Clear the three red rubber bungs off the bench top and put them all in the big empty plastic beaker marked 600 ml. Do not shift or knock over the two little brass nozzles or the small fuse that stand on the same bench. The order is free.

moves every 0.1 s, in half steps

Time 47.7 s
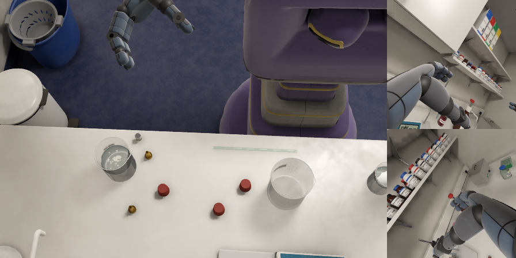C567 R475639342533511406409529471083t517489604i526592607m507592607e429673411 L572657332401508491495539592082t517511604i526408607m507408607e657725361

R501498503t500501500i500499500m500499500 L501498503
R504510484504500501500t500511501i500488500m500488500
R508528458509498506500
R512550438514496508500t500515501i500489500m500489500
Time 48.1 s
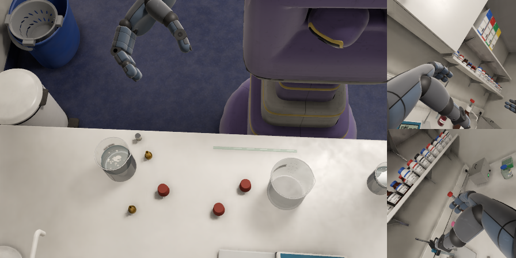C567 R476644336534516407408528471067t517499605i526581607m507581607e430674408 L572658332401508491495539592082t517511604i526408607m507408607e657725361

R515566431518496509500t500508500i500494500m500494500 L504498501
R515578435521496513500t500511501i500493500
R517586442525496514500t500504500i500495500m500495500
R517592453526496515500i500495500m500495500
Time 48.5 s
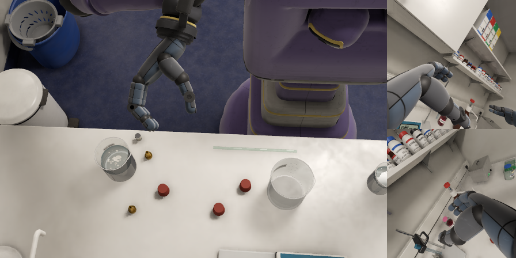C567 R479659323535532412407525472051t517509606i526575607m507575607e432679400 L572658332401508491495539592082t517511604i526408607m507408607e658725361

R519596462528494516500t500510499i500492499
R518600471528494516500t501524496i500484497m500492499 L501498503
R519602480528494516500t500498500i500500499m500500499
R519602486528494516500i500503500m500503500
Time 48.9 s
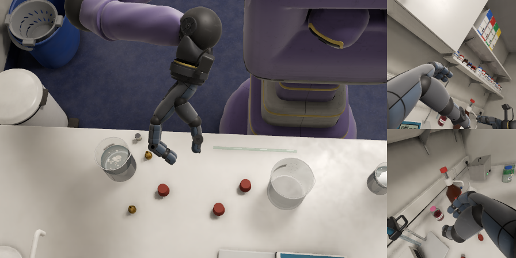C567 R483685316533556424406519473034t517518605i526568606m507568606e435685395 L572658332401508491495539592082t517511604i526408607m507408607e657725361

R518602492528494516500
R518604498528494516500
R520606504526496515500t500497500
R519604507525496512500
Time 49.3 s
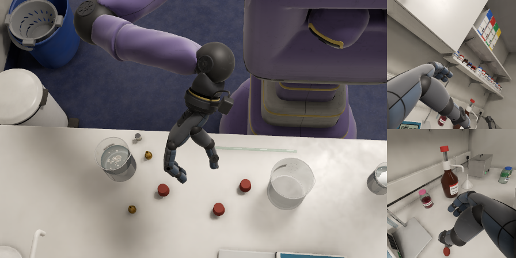C567 R487709316528573438405513473047t517509606i526571606m507571606e437692391 L572658332401508491495539592082t517511604i526408607m507408607e657725361

R519598512523496511500e515526484
R516588515518496509500
R514574514512498507500
R508550512509498506500
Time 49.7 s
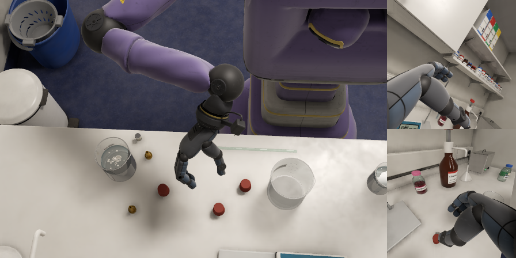C567 R490728318524582449405511472048t517508606i526572606m507572606e440698389 L572658332401508491495539592082t517511604i526408607m507408607e657725361

hold
R503500503
hold
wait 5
R501496503
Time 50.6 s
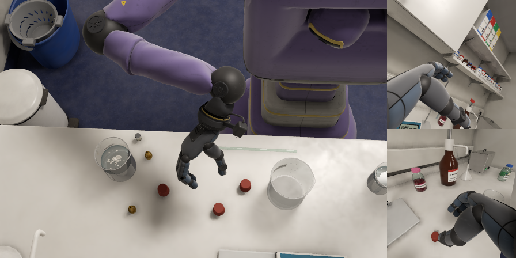C567 R490729319524583449405510471048t517508606i526572606m507572606e440699389 L572658332401508491495539592082t517511604i526408607m507408607e657725361

R500494504
hold
R501496503
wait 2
R506514496500506500500
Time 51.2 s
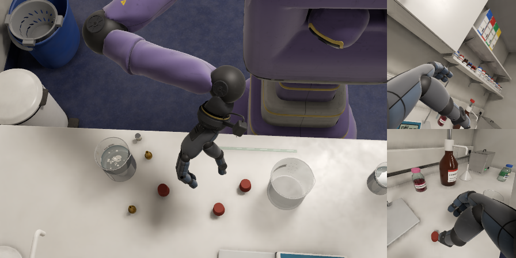C567 R490729319524583449405510471048t517508606i526572606m507572606e440698389 L572658332401508491495539592082t517511604i526408607m507408607e657725361

R511540489500514500500
R514564482501520498500
R515576478501526498500e538524459
R514570480500522500500e534506458
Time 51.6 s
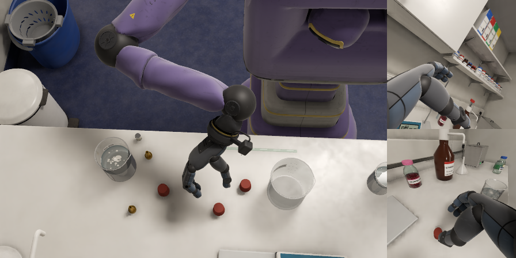C567 R492742315517583447402511485048t517508606i526572606m507572606e446704383 L572658332401508491495539592082t517511604i526408607m507408607e657725361

R512554485499512502500e526498467
R507534494500504500500e513498484
R503512499
hold
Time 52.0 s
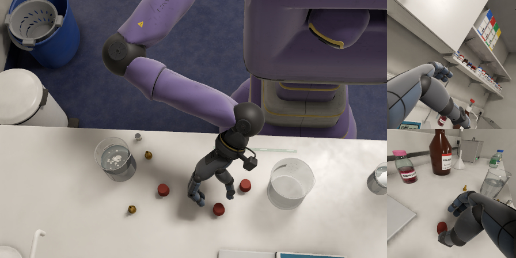C567 R494750313514583446401511491048t517508606i526572606m507572606e450704379 L572658332401508491495539592082t517511604i526408607m507408607e657725361

hold
hold
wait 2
R503510493500502500500t500505500i500495500m500495500
R504524484
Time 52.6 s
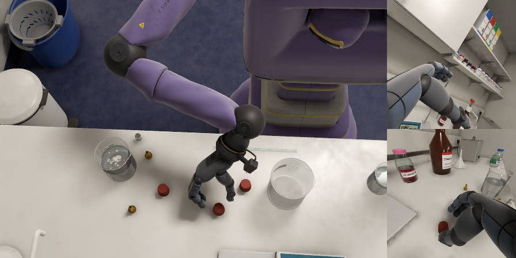C567 R494752311514583446401511491043t517510606i526569606m507569606e450704378 L572658332401508491495539592082t517511604i526408607m507408607e657725361

R506526485t500505500i500495500m500495500
R504520489t500504500i500495500m500495500
R502514494t500504500i500495500m500495500
R501510498t500504500i500495500m500495500
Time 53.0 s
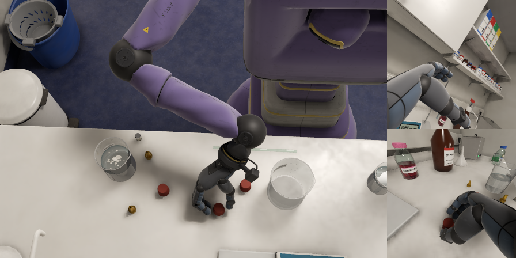C567 R495756309514583446401511491032t517515606i526563606m507563606e453707377 L572658332401508491495539592082t517511604i526408607m507408607e657725361

R502506501t500504500i500496500m500496500
R502502501t500504500i500496500m500496500
Rt500505500i500496500m500496500
Rt500505499i500496500m500496500
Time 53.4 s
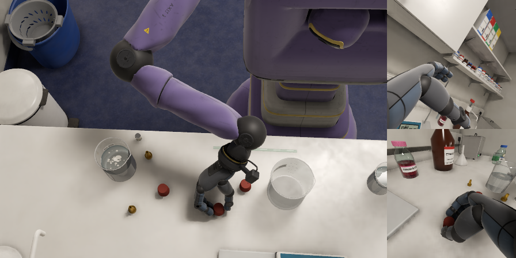C567 R495757309514583446401511491022t517520606i526558606m507558606e453707377 L572658332401508491495539592082t517511604i526408607m507408607e657725361

Rt500505499i500496500m500496500
R501496503t499500500i500495500m500501500
R501490503i500495500
R501482503i500495500
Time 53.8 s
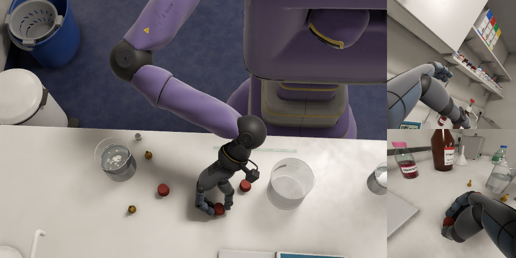C567 R495757309514583446401511491021t517520606i526557607m507557607e453707377 L572658332401508491495539592082t517511604i526408607m507408607e657725361

R499470502
R499458502t500501500i500495500e495472491
R499454502i500497500e494462487
R501458503t501507499i500496499m500498500e495470491
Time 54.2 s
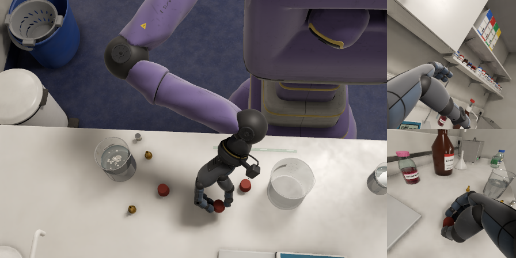C567 R495748309514583446401511491021t517520606i526556607m507556607e452702376 L572658332401508491495539592082t517511604i526408607m507408607e657726361

R501474503t501511498i500494498m500496499
Rt500509498i500495498m500497499
Rt500509498i500494498m500496499
Rt500509498i500493498
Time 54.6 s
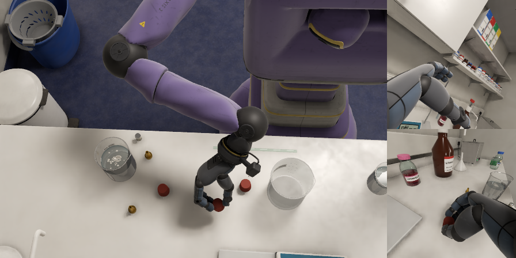C567 R495746309514583446401511491018t518522606i526555607m507556607e451700375 L572658332401508491495539592082t517511604i526408607m507408607e657726361

R502492501500498500500t500511497i500492497m500495498
R512474503501494503500
R524454505500488504500t499510497e503470486
R541438510500480506500e506454479
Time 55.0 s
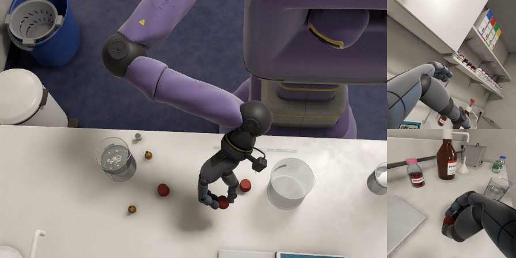C567 R498740309516583447402509485017t518522605i526555606m507555606e452697374 L572658332401508491495539592082t517511604i526408607m507408607e657725361

R555430513499474508500e512450475
R563430514501468509500e517446472
R568436514501466509500e521452474
R574444514500466511500e529458471
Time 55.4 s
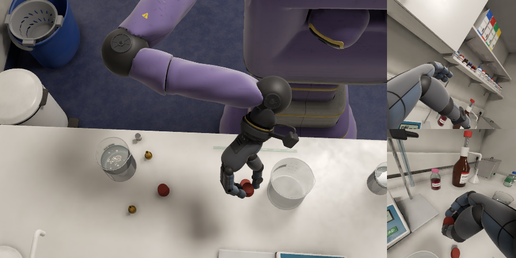C567 R510727312521585451406503465017t517522605i526555606m507555606e455686369 L572658332401508491495539592082t517511604i526408607m507408607e657725361

R580452517500468511500e535450467
R581470517501472509500e542460465
R578488516501476507500e550480466
R564506512500484504500e546490471
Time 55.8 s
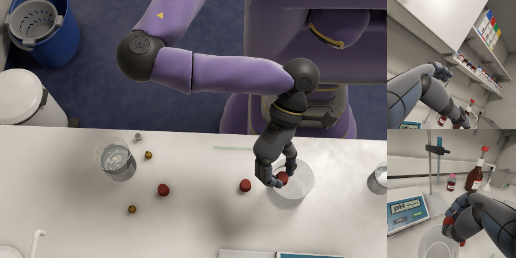C567 R529721315525587457417497445017t517522605i526555606m507555606e464678362 L572658332401508491495539592082t517511604i526408607m507408607e657725361

R548516510499490502500e537488478
R525512508e520490488
hold
hold
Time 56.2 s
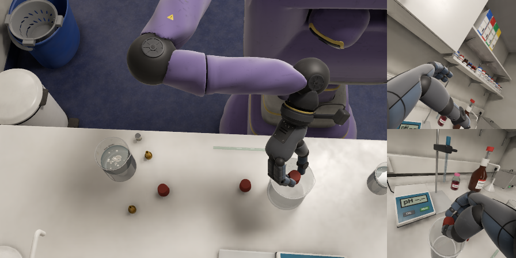C567 R534724316526586457418496442017t517522605i526555606m507555606e469676359 L572658332401508491495539592082t517511604i526408607m507408607e657726361

hold
R501498503
hold
hold
Rt498510498
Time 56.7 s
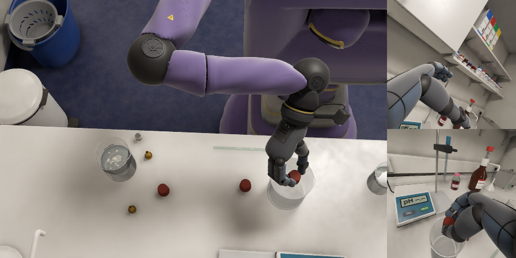C567 R534724316526586457418496442017t517522605i526555606m507555606e469676359 L572658332401508491495539592082t517511604i526408607m507408607e657725361

hold
hold
hold
R505516504
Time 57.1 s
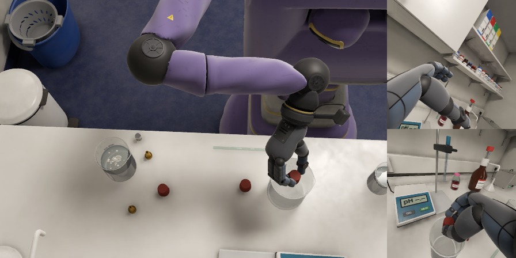C567 R534724316526586457418496443017t517522606i526555606m507555606e469677359 L572658332401508491495539592082t517511604i526408607m507408607e657725361

R511534504t499508498i500495498m500497499
R509538504t500503500i500498500m500499500
R504530501t500499500i500501500m500501500
R501516503t500497500i500503500m500503500
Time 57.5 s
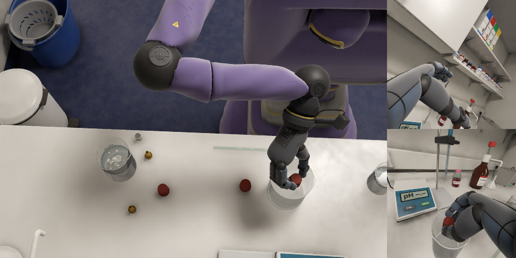C567 R535731316526587457418496443019t517521606i526556607m507556607e471681358 L572658332401508491495539592082t517511604i526408607m507408607e657725361

Rt500495500i500505500m500505500
Ri500506500m500507500
Rt500499500m500505500
Rm500502500
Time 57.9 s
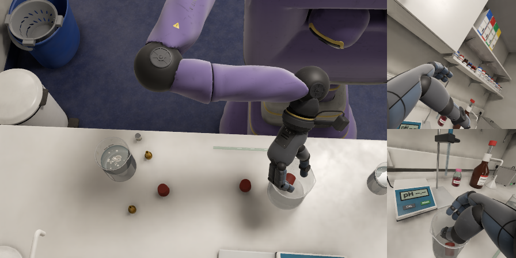C567 R536732317526586457418496443030t517517606i526562607m507562607e472681358 L572658332401508491495539592082t517511604i526408607m507408607e657725361

hold
hold
R494470504t500493500i500508500m500508500
R482446508501502498500t500491500i500510500m500510500
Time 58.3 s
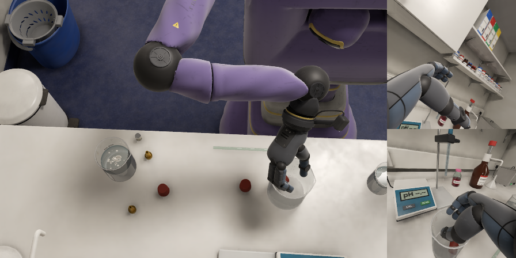C567 R535730317526586457418496443032t517516606i526564607m507564607e471680358 L572658332401508491495539592082t517511604i526408607m507408607e657726361

R451450519501506496500t500492500
R422474529503512493500
R406502536502514490500
R408528537503516488500
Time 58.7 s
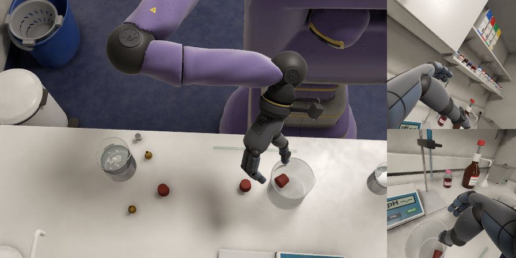C567 R521724322528586456414501449048t517509606i526572607m507572607e457677367 L572658332401508491495539592082t517511604i526408607m507408607e657725361

R420556533503518488500
R438574525502516490500
R464580514501514492500
R488578504500510494500
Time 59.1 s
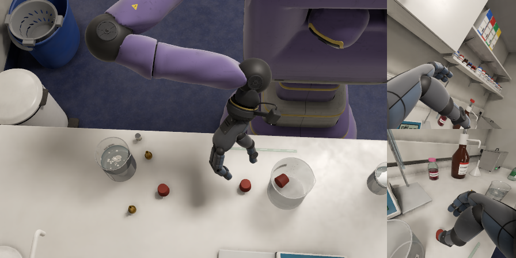C567 R507739326529584454409509459048t517509606i526572607m507572607e447686377 L572658332401508491495539592082t517511604i526408607m507408607e658725361

R506566496501506496500
R515548495
R512524498
hold
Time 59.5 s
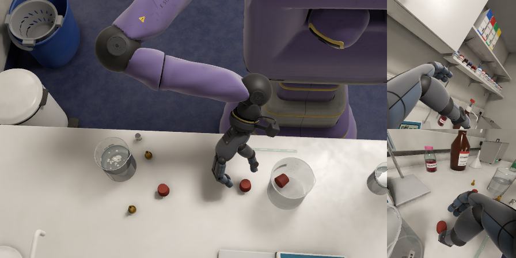C567 R508750325529584454408511462048t517509606i526572607m507572607e449692375 L572658332401508491495539592082t517511604i526408607m507408607e657725361

hold
hold
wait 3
R505508493t500506500i500495500m500495500e508498490
R509520484498498499500
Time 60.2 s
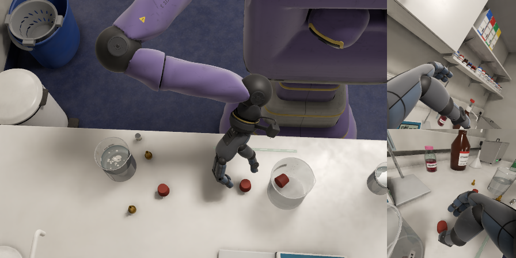C567 R509751325529584454408511461046t517510606i526571607m507571607e450692374 L572658332401508491495539592082t517511604i526408607m507408607e657726361

R509524484i500495500m500495500
R508522490t500504500i500495500m500495500
R506514496t500504500i500495500m500495500
R503508499t500504500i500494500m500494500
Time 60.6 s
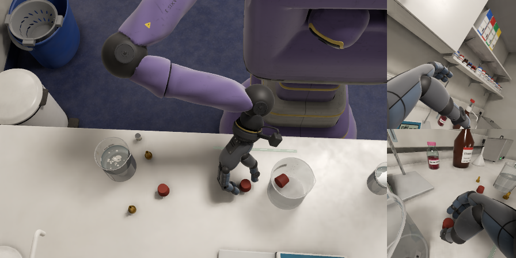C567 R510756322530584454409511461035t517515606i526565607m507565607e452694372 L572658332401508491495539592082t517511604i526408607m507408607e657725361

R502504501t500504500i500494500m500494500
Rt500504500i500494500m500494500
Rt500505500i500494500m500494500
Rt500505500i500494500m500494500
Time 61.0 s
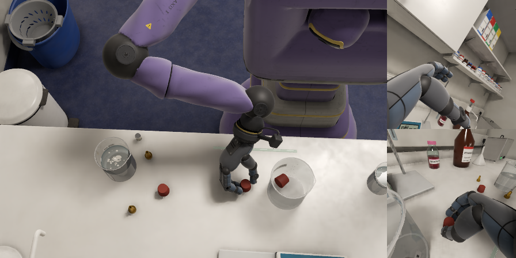C567 R510757321530583454409511461022t517520606i526557607m507557607e453695372 L572658332401508491495539592082t517511604i526408607m507408607e657725361

Rt500500499i500494500m500500499
Ri500494499m500501499
R501492503i500493499
R499484502t500501500
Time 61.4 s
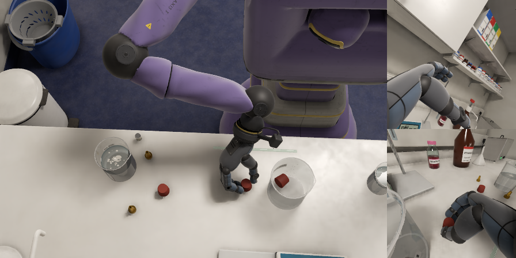C567 R510757322530584454409511461021t517519605i526555607m507555607e453695372 L572658332401508491495539592082t517511604i526408607m507408607e657726361

R499470502i500494500
R501458503t500501500
R501454503
R500458500t500502500i500498500m500500499
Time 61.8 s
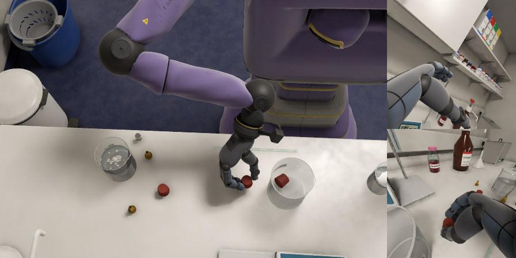C567 R510750322530583454409511461021t517518606i526555607m507555607e451691373 L572658332401508491495539592082t517511604i526408607m507408607e657725361

R500472500t500508499i500495498m500497499
Rt501514497i500492497m500495498
Rt501517496i500489496m500494498
R501498503m500494498
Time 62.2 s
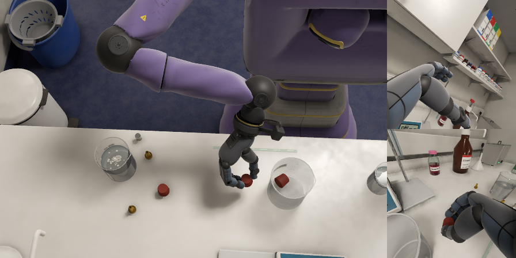C567 R510746321530584454409511461017t518521605i526554607m507554607e451689373 L572658332401508491495539592082t517511604i526408607m507408607e657726361

R501494503i500489496m500493498
R501472503499500502500
R504444501500500506500
R511420500499498508500t499515496
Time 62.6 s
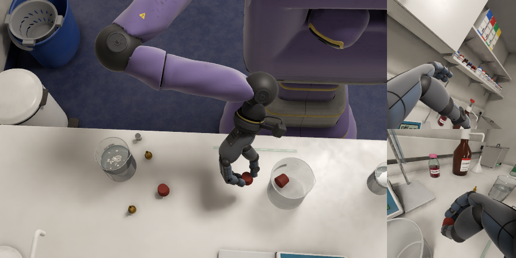C567 R510740321528584454409509461016t518521605i526553607m507553607e451687372 L572658332401508491495539592082t517511604i526408607m507408607e657726361

R522406498498498510500
R543406494499498513500e544444459
R563420488499498513500e566426447
R577454485500498511500e582428444
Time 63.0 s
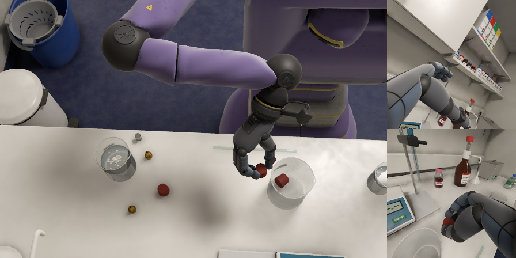C567 R517724320523585454409502459016t518521605i526553607m507553607e460674365 L572657332401508491495539592082t517511604i526408607m507408607e657726361

R579488486500498511500e593444449
R565512487e582466462
R546524492499500504500
R522516498
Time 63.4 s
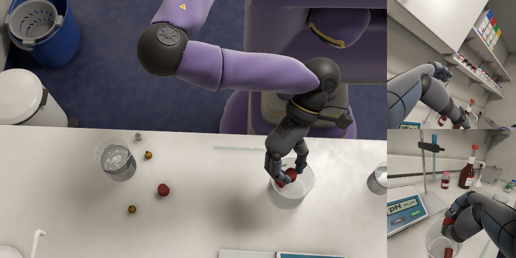C567 R532722317518587453409497458016t518521605i526553607m507553607e477667356 L572657332401508491495539592082t517511604i526408607m507408607e658725362

hold
R499498502
hold
Rt498514496i500489495
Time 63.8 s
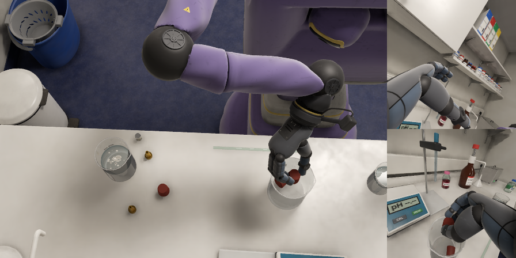C567 R534724317518586453409496458016t518521605i526553607m507553607e478667356 L572658332401508491495539592082t517511604i526408607m507408607e658725362

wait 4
R499498504
hold
hold
R499498502
hold
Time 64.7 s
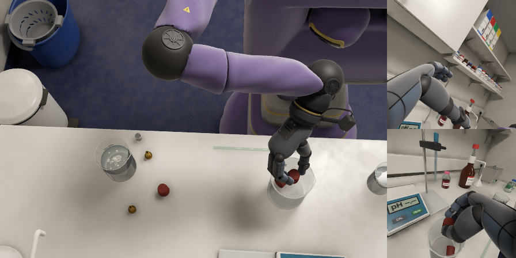C567 R534724317518586453409496458016t518521605i526553607m507553607e477668356 L572658332401508491495539592082t517511604i526408607m507408607e658725362

R501500503
R508516501
R513532499501498498500t498511497i500492496m500495498
R511536500t499504499i500497499m500498499
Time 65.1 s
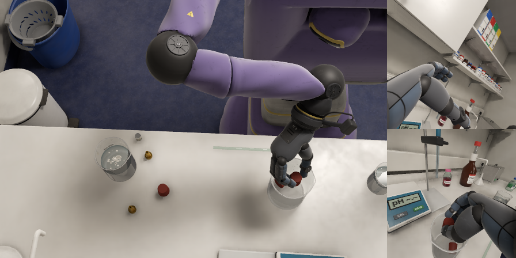C567 R535728317518587453409497458016t517521605i526553607m507553607e479670355 L572658332401508491495539592082t517511604i526408607m507408607e658725362

R506530502t500499500i500501500m500501500
R501516503t500497500i500503500m500503500
Rt500496500i500505500m500505500
Rt500495500i500508500m500509500
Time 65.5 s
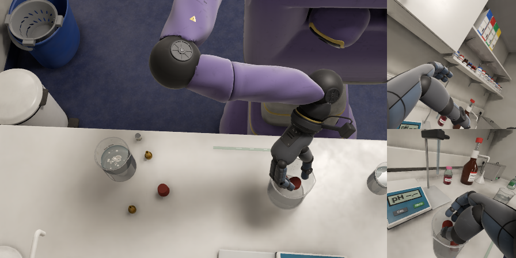C567 R536732316519586454410497458025t517517605i526558607m507558607e480673354 L572658332401508491495539592082t517511604i526408607m507408607e658725362

Rt500498500i500506500m500507500
Rt500501500m500504500
Rm500501500
hold
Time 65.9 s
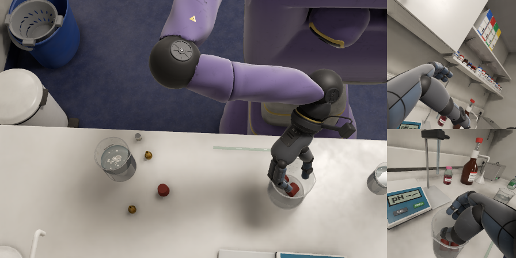C567 R536732316519587454410497458030t517517605i526563607m507563607e480673354 L572658332401508491495539592082t517511604i526408607m507408607e658725362

hold
hold
hold
hold
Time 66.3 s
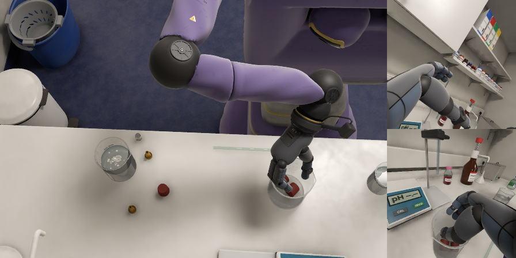C567 R536732316519587454410497458030t518517605i526563607m507563607e480673354 L572658332401508491495539592082t517511604i526408607m507408607e658725362

hold
hold
hold
hold
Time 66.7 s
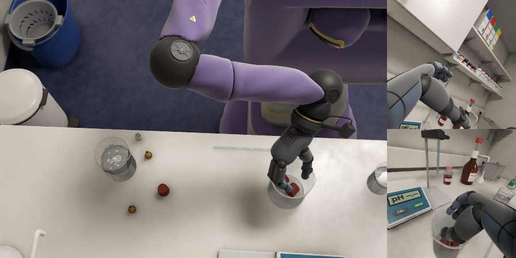C567 R536732316519587454410497458030t518517605i526563607m507563607e480673354 L572658332401508491495539592082t517511604i526408607m507408607e658725362

hold
R492472503t499491501i500510500m500510500
R476448506500502500500t499491501
R444452512498508499500t499493500
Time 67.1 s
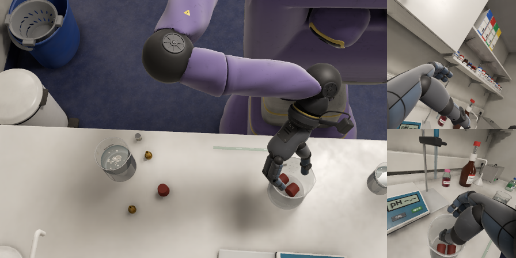C567 R532726317518586453409497459045t517510606i526571607m507571607e477669356 L572658332401508491495539592082t517511604i526408607m507408607e658725362

R414474515499518497500
R399494516498526495500
R398508518498532495500e438508538
R406518519498536495500e455494532
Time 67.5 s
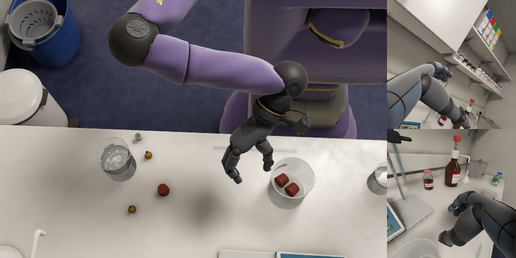C567 R513725319513585449403499475048t516509606i526572607m507572607e462668363 L572658332401508491495539592082t517511604i526408607m507408607e658725361

R414520517499538493500e462492530
R417520514499538493500
R417524514498538495500
R417530514498536495500
